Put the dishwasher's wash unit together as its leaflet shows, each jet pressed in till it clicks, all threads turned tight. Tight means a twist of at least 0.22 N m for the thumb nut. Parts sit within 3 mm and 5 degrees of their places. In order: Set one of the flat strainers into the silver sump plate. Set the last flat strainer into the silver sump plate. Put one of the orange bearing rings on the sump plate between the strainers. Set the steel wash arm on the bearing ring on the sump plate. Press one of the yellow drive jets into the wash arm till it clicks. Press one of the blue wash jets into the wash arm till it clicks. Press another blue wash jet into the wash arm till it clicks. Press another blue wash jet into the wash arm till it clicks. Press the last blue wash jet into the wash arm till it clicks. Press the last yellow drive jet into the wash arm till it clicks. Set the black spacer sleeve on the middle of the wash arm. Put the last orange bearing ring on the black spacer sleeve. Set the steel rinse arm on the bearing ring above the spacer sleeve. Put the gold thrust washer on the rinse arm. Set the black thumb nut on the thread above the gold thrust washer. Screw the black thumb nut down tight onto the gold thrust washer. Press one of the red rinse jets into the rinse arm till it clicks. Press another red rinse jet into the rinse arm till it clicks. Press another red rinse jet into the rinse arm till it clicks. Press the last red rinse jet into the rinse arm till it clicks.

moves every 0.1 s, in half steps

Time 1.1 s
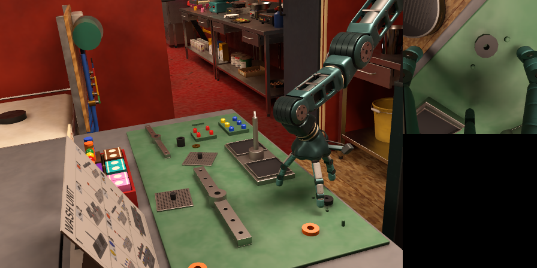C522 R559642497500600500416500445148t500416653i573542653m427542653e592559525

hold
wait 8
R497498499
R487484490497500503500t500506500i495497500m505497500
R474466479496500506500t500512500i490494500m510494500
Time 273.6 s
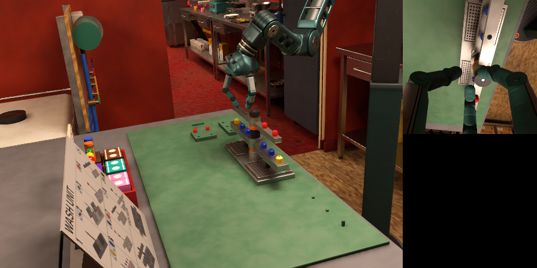C522 R522600560499600499599501489029t500477652i520511652m480511652e579566605

R439534593502502499500
R441538592
R441542592
R440544595
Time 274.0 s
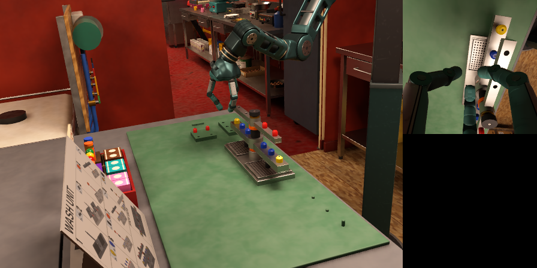C522 R509608579500600499599500488029t500477652i520511652m480511652e575571616

R441546592500502500500
R441548592
R442546590
R442548590
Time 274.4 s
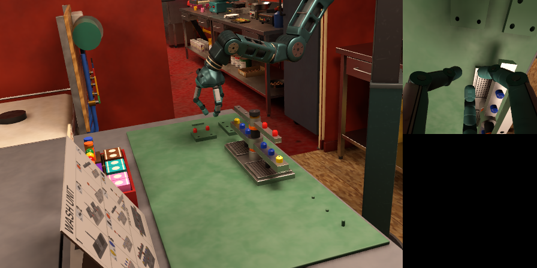C522 R497618598500600499599500487029t500477652i520511652m480511652e572573626

R442548590500502500500
R442550590
R444550589
R448550583501502502500
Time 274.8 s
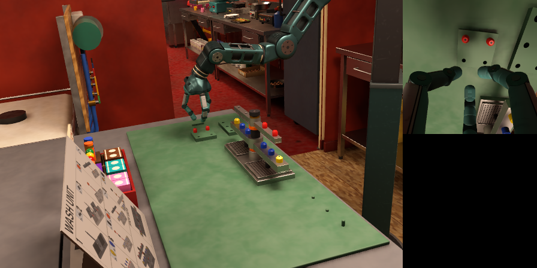C522 R486628617501600499599499486029t500477652i520511652m480511652e566572635

R458544565
R470538547
R484522524
R495508509
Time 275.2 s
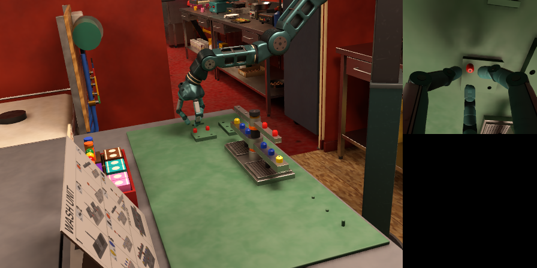C522 R480635625500600499599500485029t500477652i520511652m480511652e561569639

hold
hold
R502514499502500499500
R502528499502502499500t500502500i499499500m502499500
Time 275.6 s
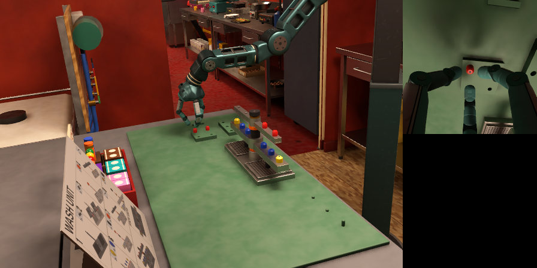C522 R480636625500600500599500485029t500477652i520511652m480511653e561569639

R502536499t500504500i497498500m504497500
R502534499
R502522499t500504501i497498501m505497500
Rt500504501i497498501m505497500
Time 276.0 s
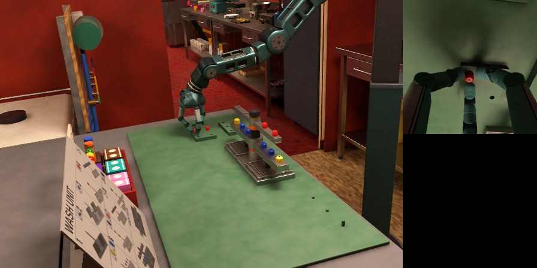C522 R481642625500600500599500484020t500482653i517510653m485508653e560568638

Rt500505500i496498500m505497500
Rt500506500i495497500m505497500
Rt500506500i495497500m505497500
Rt500502499i499499499m502499499
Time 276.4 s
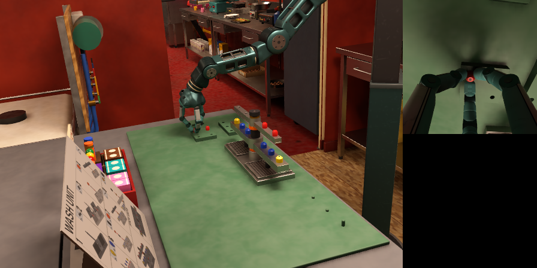C522 R480642625500600500599500484012t500486654i513508654m489507654e560568638

Rt500507496i491495495m509495494
Rt500513492i484491489m517490488
Rt500517490i479488486m521488485
Rt500516491m520489487
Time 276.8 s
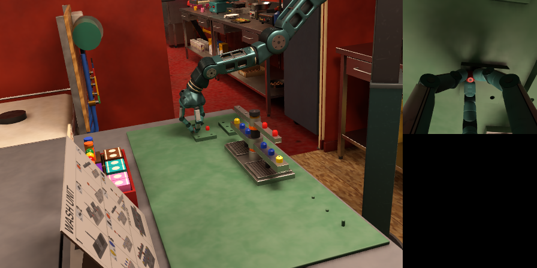C522 R481642625500600500599500484009t500487652i512507652m490506652e560568638

Ri481489487
hold
hold
R500480500
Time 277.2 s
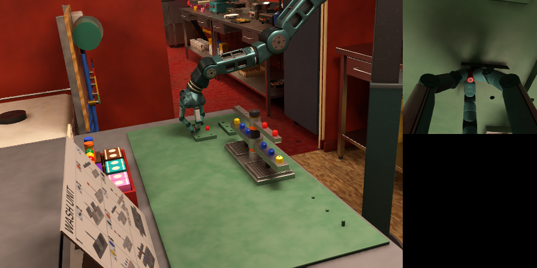C522 R481642625500600500599500484009t500487652i512507652m490506652e560568638

R504456494500498500500
R520438476500496500500
R539434458502494499500
R550436444502492499500
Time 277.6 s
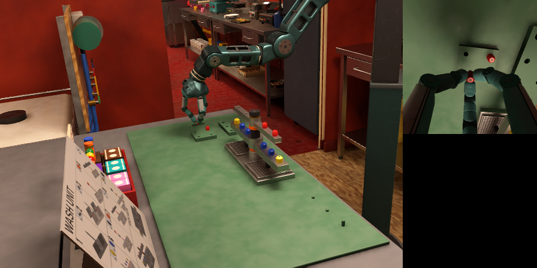C522 R485629619500600501599500487009t500487652i512507652m490506652e565572637

R555438435501492497500
R560442431501492497500
R560446431501492497500
R562450430501492497500
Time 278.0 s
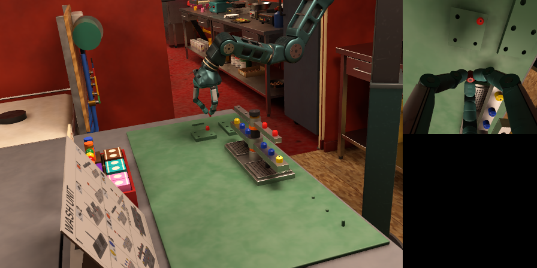C522 R498618605500600502600500493009t500487652i512507652m490506652e572576632

R561452429499492498500
R561452429499492498500
R561452429501492497500
R562454426502492499500
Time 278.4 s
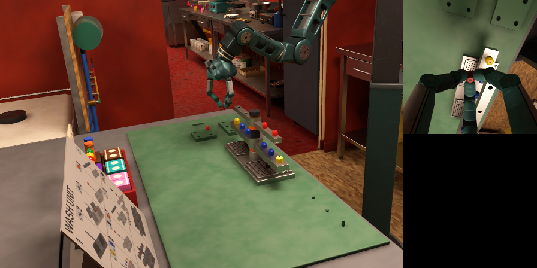C522 R511608591501600502600499499009t500487652i512507652m490506652e577576625

R563456428502492499500
R561458429501492497500
R558464432501492497500
R545488448
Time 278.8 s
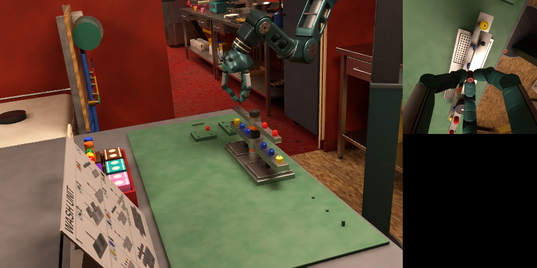C522 R523600576501600503600499505009t500487652i512507652m490506652e580574617

R530508468
R513514486499498498500
R503506497
hold
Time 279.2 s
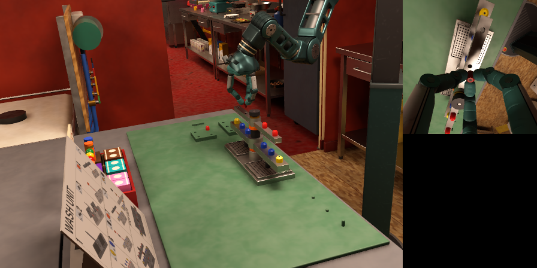C522 R526602573502600503600498505009t500487652i512507652m490506652e582574615

hold
R501514502498500501500t500519489i477487485m522487484
R501530502497500503500t500525484i470482477m530483476
R501534502497500503500t500526483i469482475m531482474
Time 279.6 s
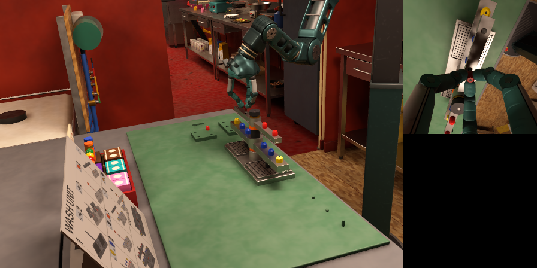C522 R526606574501600502600499505008t500488652i512507652m491505652e583576617

R501526502
R500524500
R500528500
R500532500
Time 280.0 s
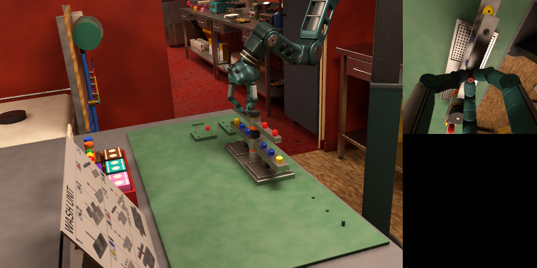C522 R525610574500600501600500506008t500488652i512507651m491505651e585577618

R501536502
R501536502
R500534500
R500524500
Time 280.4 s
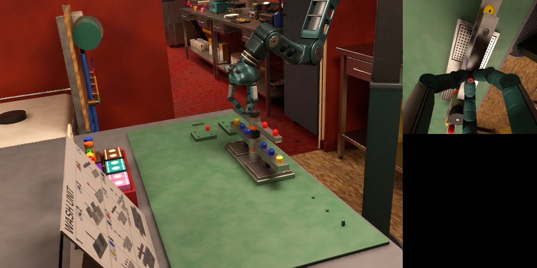C522 R525610573498600500600502506007t500488651i512507651m491505651e585577618

R501512502
R501500502
R501492502
R501492502
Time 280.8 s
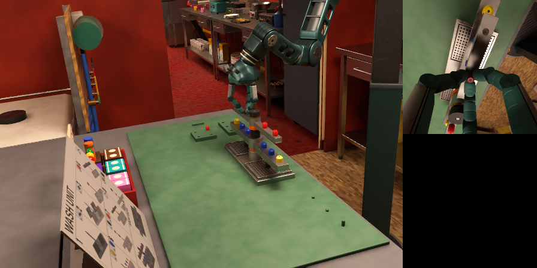C522 R526610574500600501600500506008t500488651i512507651m491505651e585577618

R501492502
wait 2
Rt500520489i475486483m524486482
Rt500507497i491495495m509495495
Rt500499500i501500500m499500500
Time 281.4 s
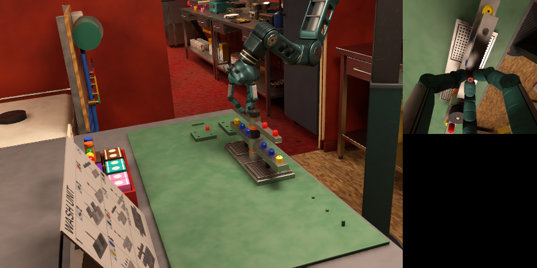C522 R526609574500600501600500506009t500487652i512507652m490506652e585577618

hold
Rt500499499i501501499m499501499
Rt500498499i501501499m499501499
hold
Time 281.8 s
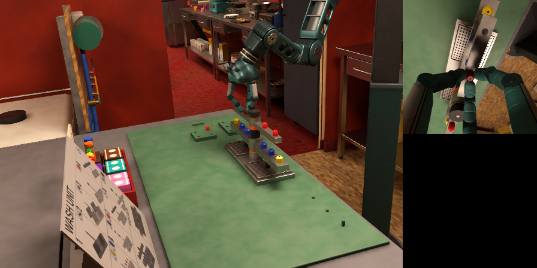C522 R526608574500600501600500506014t500484652i514508651m488507652e585577618

hold
Rm497502500
Rt500499501i500500501m497502501
Rt500498501i501500501
Rm498501501
hold
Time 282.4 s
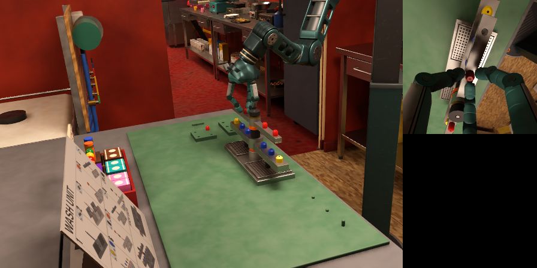C522 R526609574500600501600500506019t500482652i516509652m485509652e585577618

R500498500t500497500i503502500m497502500
R497480503500502500500t500495500i505503500m495503500
R492462512
R476466541500506500500
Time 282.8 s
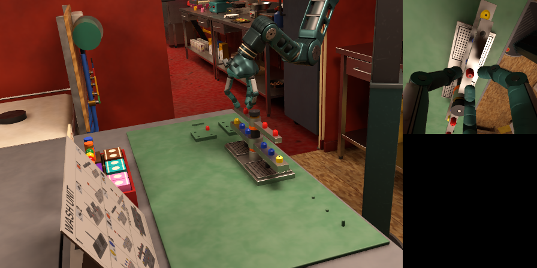C522 R524604575500600501600500504029t500477652i520511652m480511652e584576618

R457482573500508500500
R446502592500510500500
R440516599500510500500
R440526599500512500500
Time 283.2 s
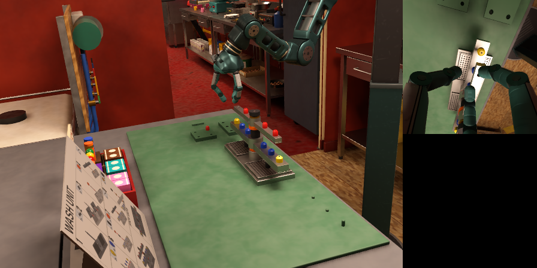C522 R513605594500600501600500497030t500477652i520512652m480512652e579578625

R441528597500512500500
R443534596498512501500
R444542593498510501500
R447552590501510502500
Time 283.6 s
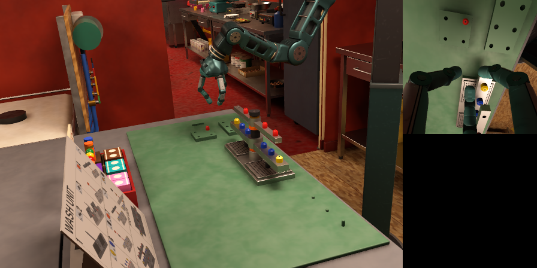C522 R501612613501600500599499489030t500477652i520512652m480512652e576579634

R451560584501512502500
R457574573500512500500
R465582556500510500500
R478578535501508502500
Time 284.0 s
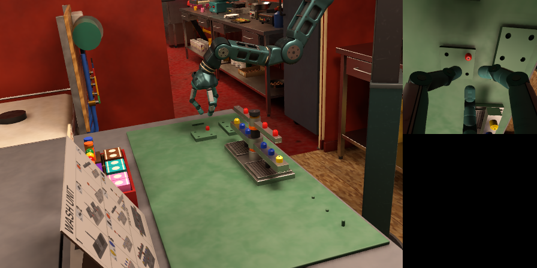C522 R493628627501600500598499482030t500477652i521512652m480512652e573578641

R490564517501506502500
R498536505501504502500
hold
R500500500
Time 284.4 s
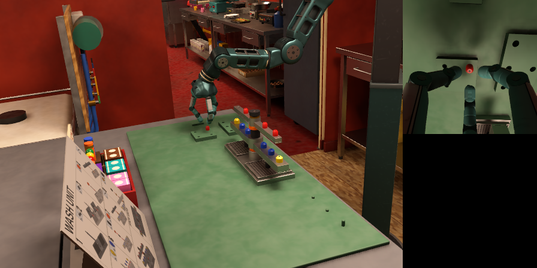C522 R492634629500600500598500479030t500477652i521512652m480512652e573579642

R500500500
R500502500
R499514498
R499528498499500503500t500503500i498499500m502499500
R499536498t500505500i496498500m504498500
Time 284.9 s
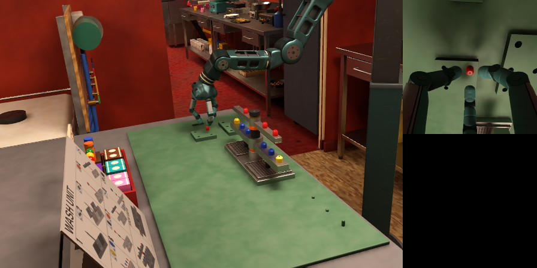C522 R492637628500600500598500479030t500477652i520512652m480512652e573579642

R502536499t500505500m504498500
R499522498t500505500i496498500m504497500
Rt500505500i496498500m504497500
Rt500505500i496498500m504497500
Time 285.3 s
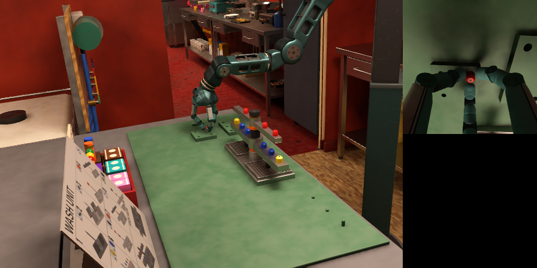C522 R492642628499600500598501479018t500484652i516509652m485509653e573579641

Rt500505500i496498500m505497500
Rt500505500i496498500m505497500
Rt500501500i499499500m501499500
Rt500506496i492495495m508495495
